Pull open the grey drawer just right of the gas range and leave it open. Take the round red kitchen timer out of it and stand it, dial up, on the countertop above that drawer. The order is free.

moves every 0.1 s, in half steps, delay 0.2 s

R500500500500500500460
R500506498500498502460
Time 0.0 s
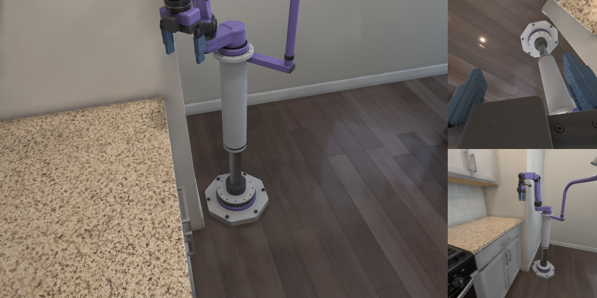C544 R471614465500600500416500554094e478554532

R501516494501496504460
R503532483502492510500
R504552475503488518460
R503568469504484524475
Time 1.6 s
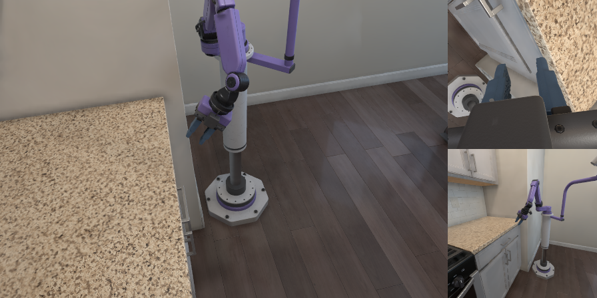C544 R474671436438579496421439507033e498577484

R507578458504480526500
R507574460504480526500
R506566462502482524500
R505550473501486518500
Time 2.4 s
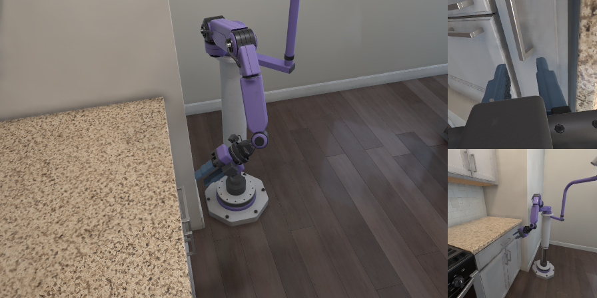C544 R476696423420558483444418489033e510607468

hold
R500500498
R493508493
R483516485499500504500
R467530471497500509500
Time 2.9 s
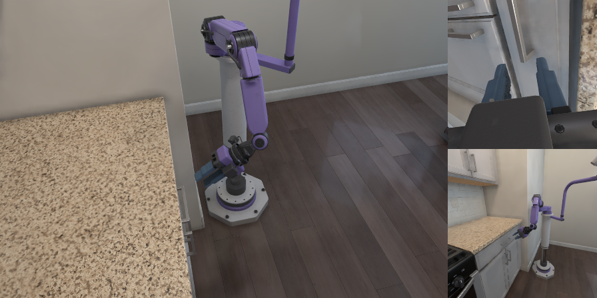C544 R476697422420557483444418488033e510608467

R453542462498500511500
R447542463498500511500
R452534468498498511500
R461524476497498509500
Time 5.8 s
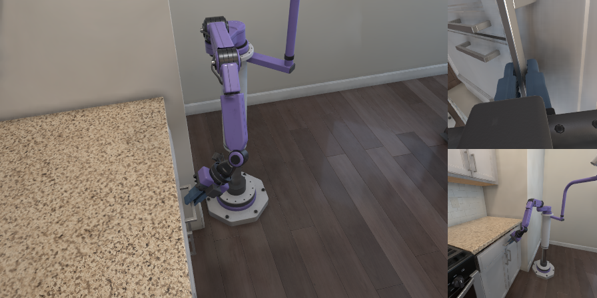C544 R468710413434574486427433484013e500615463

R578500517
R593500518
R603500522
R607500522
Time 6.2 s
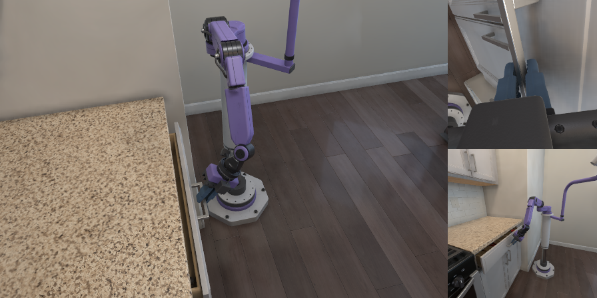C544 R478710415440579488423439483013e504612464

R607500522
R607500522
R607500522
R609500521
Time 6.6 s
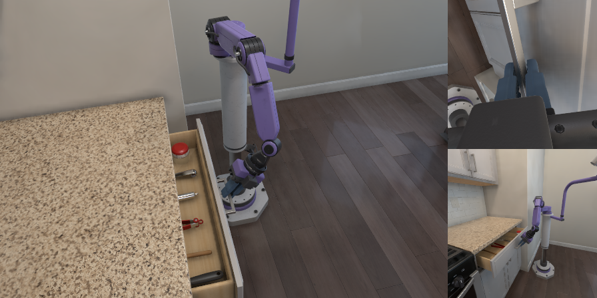C544 R498710419440579488423439483013e518612465

R609500521e565512523
R609500521
R605500520
R599502519
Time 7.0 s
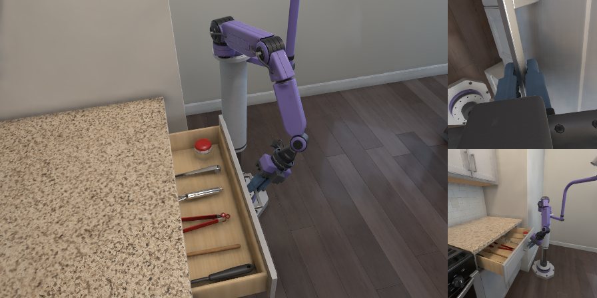C544 R519710424440579488423439483013e531614469

R584502516
R567502511
R548502508
R535502504
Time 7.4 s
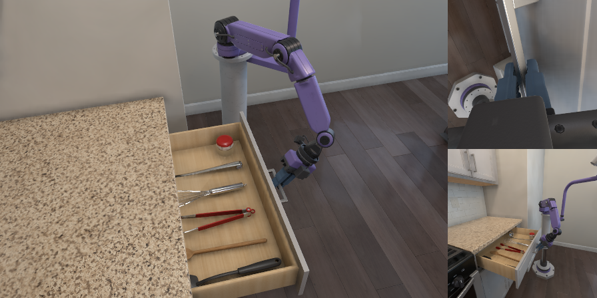C544 R537710428440579488423439483013e543617473

R525502502
hold
hold
R512502498497498496512
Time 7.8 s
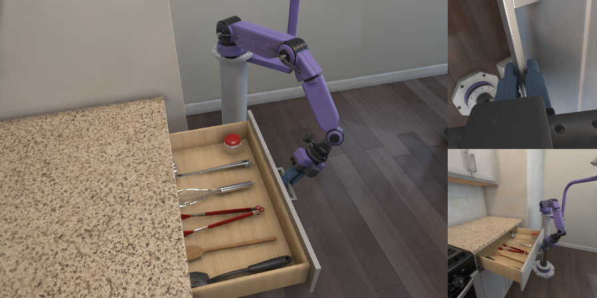C544 R543710429440579488423439483013e547618474

hold
hold
hold
R502498502
R505486503
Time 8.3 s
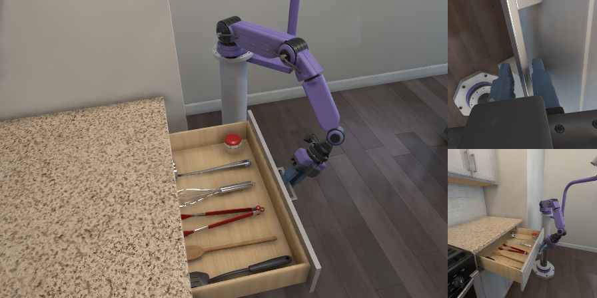C544 R544710429441580488422440483025e547618474

R513472504500500498500
R530456509502500487500
R541442513506502477500
R520432513507500470500
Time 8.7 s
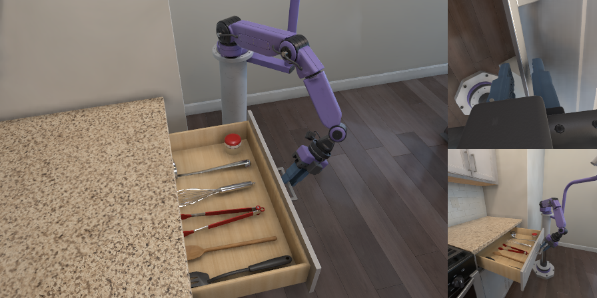C544 R545707429442580487422440483025e548615475

R492428514508500466500
R469432509508500466500
R460440503507500468500
R463458498506500475500
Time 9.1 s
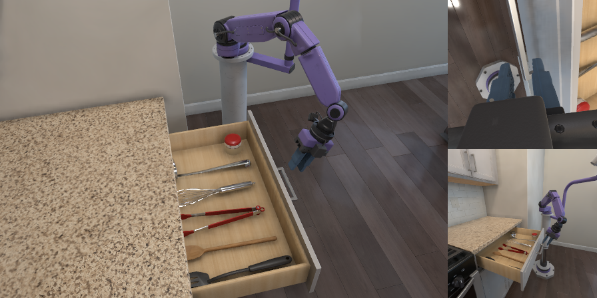C544 R549693432461591491411460481025e540597478

R473478497505500485500
R487490496503500493500
hold
R500500500
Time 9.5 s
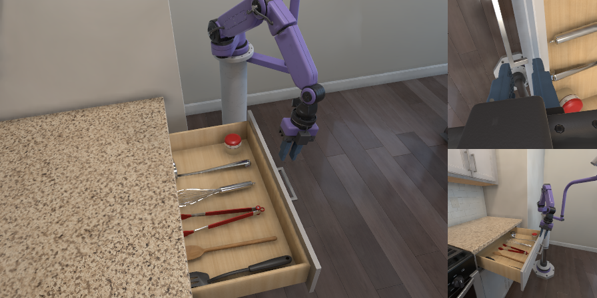C544 R542683433479598495405478479025e526586481

hold
R498502502500500500540
R492502512501500496540
R482500523503500491540
R465498543503500485540
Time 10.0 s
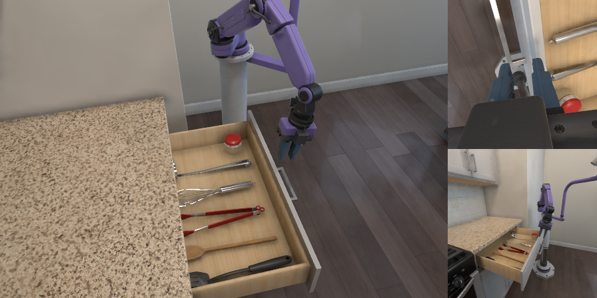C544 R541683432480598495404479479025e526585481

R450500562504500479538
R441500571504500479500
R438498574505500481500
R436498574504500487500
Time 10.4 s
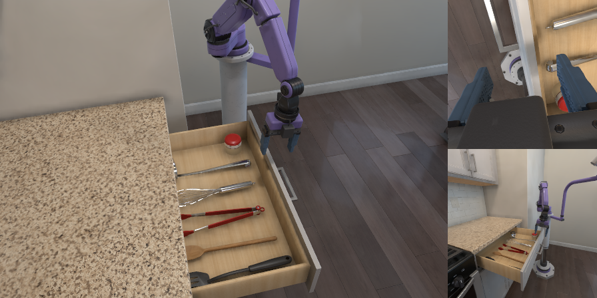C544 R534683442491600498403490479080e517579485

R434500575
R434504575
R434510573
R437514570
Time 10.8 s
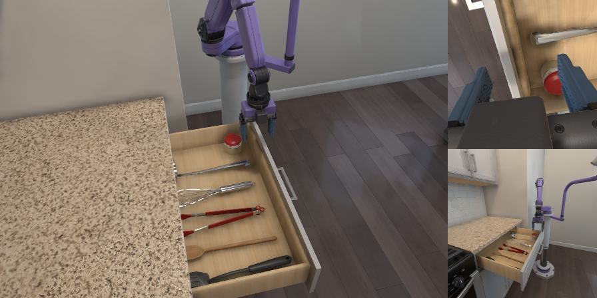C544 R520683458500600500402500479080e504570494

R442518565
R456516548
R473510529e484502511
R488504514
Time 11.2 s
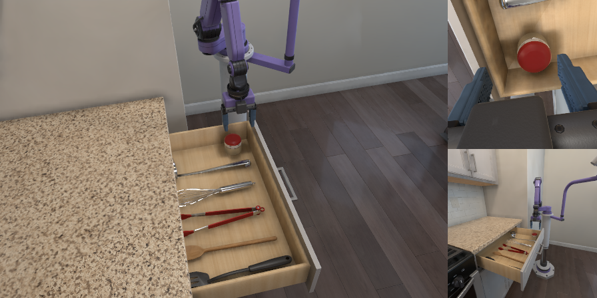C544 R504686475500600500402500479080e495567500

hold
hold
R500510500500500500506
R498524500
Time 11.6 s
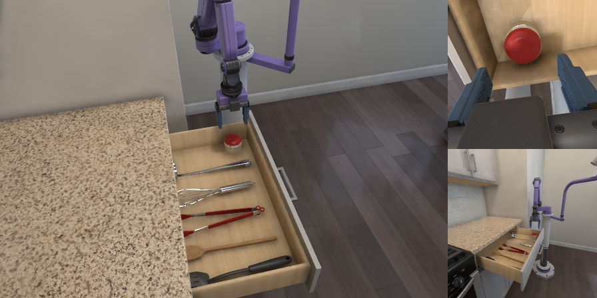C544 R502687478500600500402500479080e494567501

R498542502
R498560502
R500578502
R500584502e518574450
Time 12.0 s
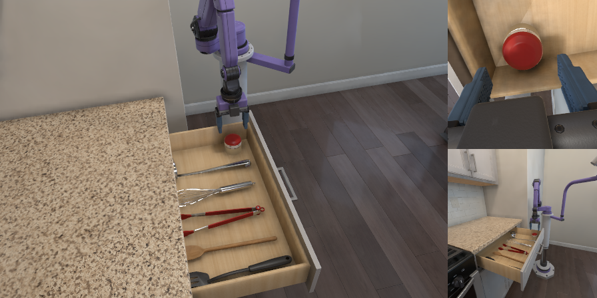C544 R502694478500600500402500479086e495571497

R500574502e512568465
R498558500e512554463
R500540500e513538467
R500526500
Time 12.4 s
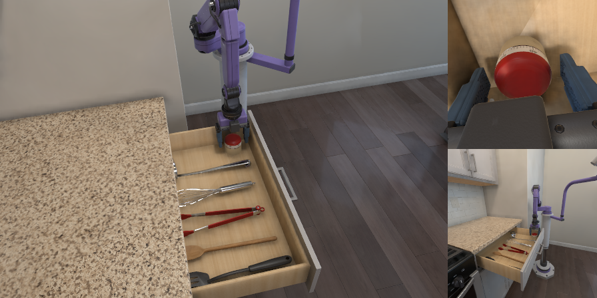C544 R502711479500600500402500479086e499586486

R500512500
hold
R500500500
hold
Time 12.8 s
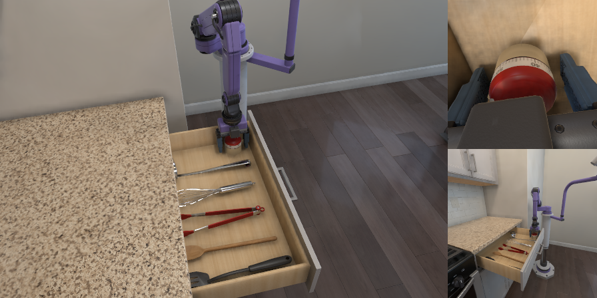C544 R502716479500600500402500479086e501592481

R500500500500500500468
hold
hold
hold
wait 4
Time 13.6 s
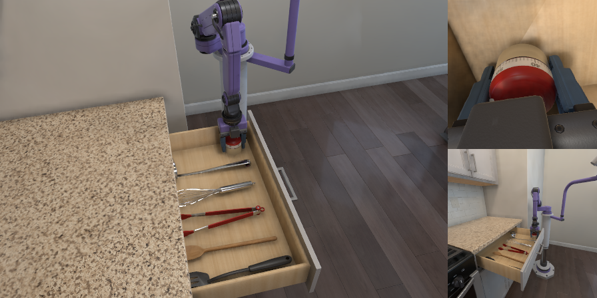C544 R502716479500600500402500479062e501592481

R500486498
R498470498e499470504
R498446498e496446511
R498422498e485428543
R495406495e470418574
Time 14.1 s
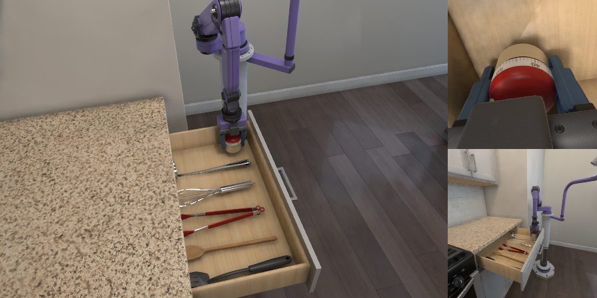C544 R501712478500600500402500479062e500589481

R490398492e462420584
R481396483e457428581
R470402471e456444573
R458412457e455464557
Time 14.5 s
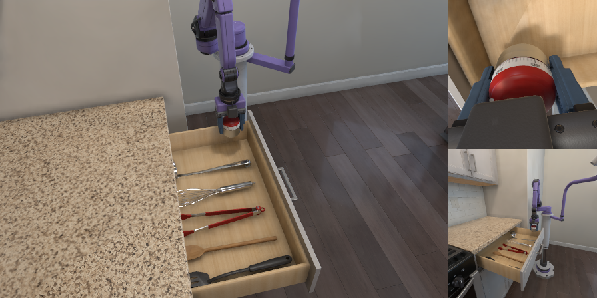C544 R500690477500600500402500479062e495571495

R446426447
R436444436
R431460429
R426478426
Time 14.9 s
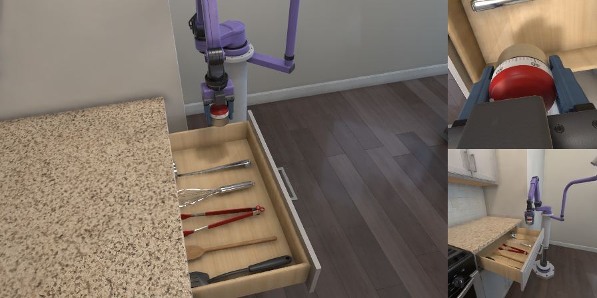C544 R490672467501600500402501479062e485562508

R424490424
R424494424
R425496422
R425498422
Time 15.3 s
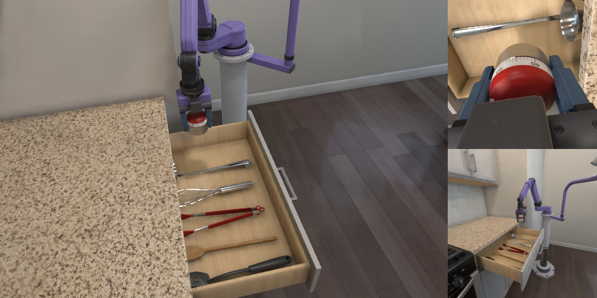C544 R471667448501600500402501479062e475567500

R425498422
R423498422
R425498422
R426502424
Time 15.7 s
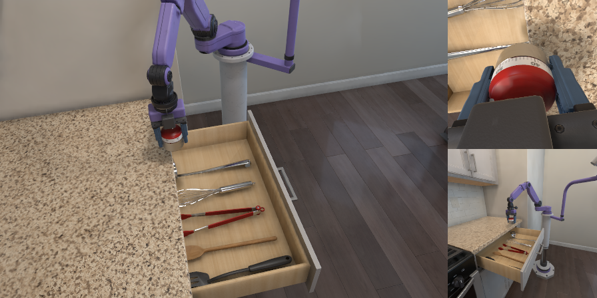C544 R454667431501600501402501479062e467578488

R428508425
R448524444498502502500
R469538465
R484536480
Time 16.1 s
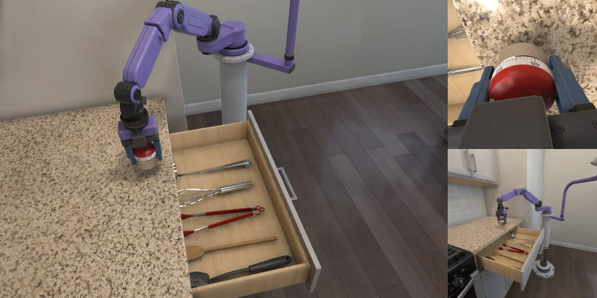C544 R440669417501600501402501479062e461591479

R495526493
R501512496
hold
hold
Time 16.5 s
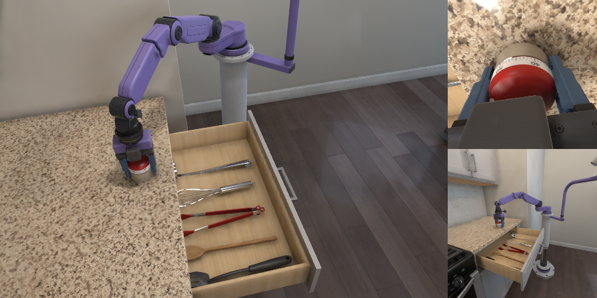C544 R437676414500600500402500479063e459600475

hold
R500502500500500500531
hold
hold
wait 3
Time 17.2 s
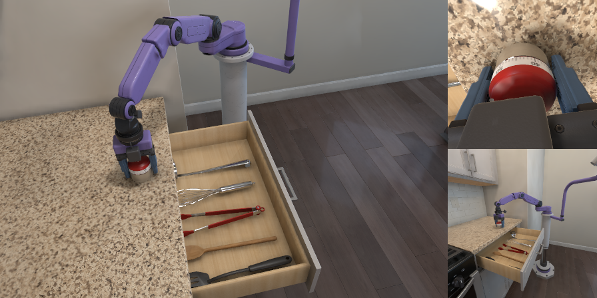C544 R437676414500600500402500479094e459600475

R500492500
R500474500
R500450500
R502422500
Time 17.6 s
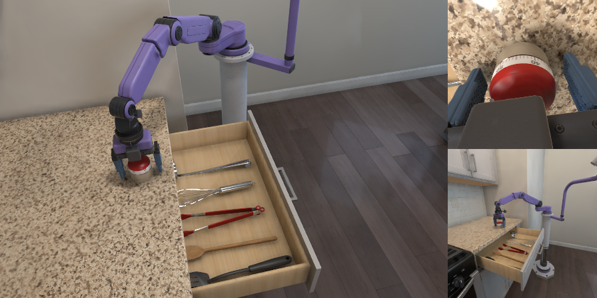C544 R437675414500600500402500479093e459600475

R509404503
R521402506
R530418507
R529444505
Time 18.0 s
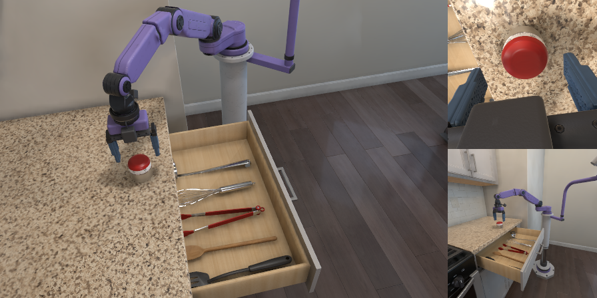C544 R438657414500600500402500479093e461594477

R521468504
hold
hold
R500500500
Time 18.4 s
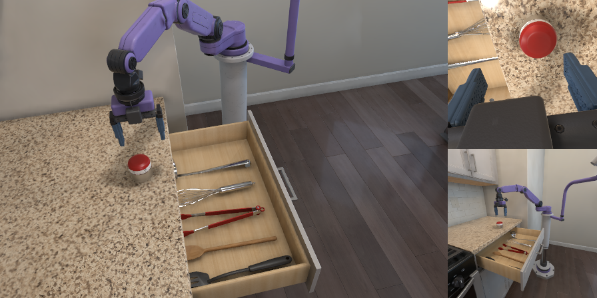C544 R444645415500600500402500479093e465587479

hold
R500500500
hold
hold
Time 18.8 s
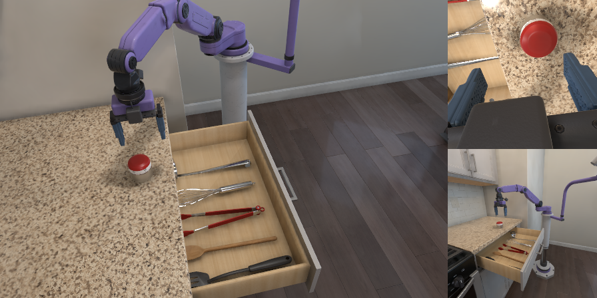C544 R444645415500600500402500479093e465587479

hold
hold
hold
hold
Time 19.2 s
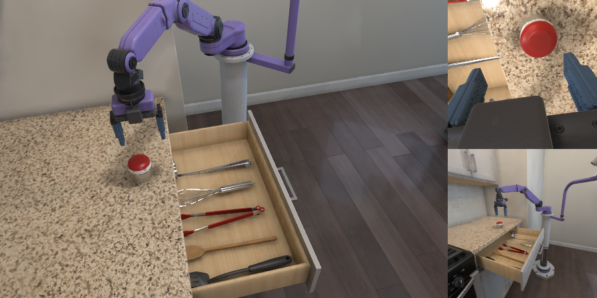C544 R444645415500600500402500479093e465587479

done
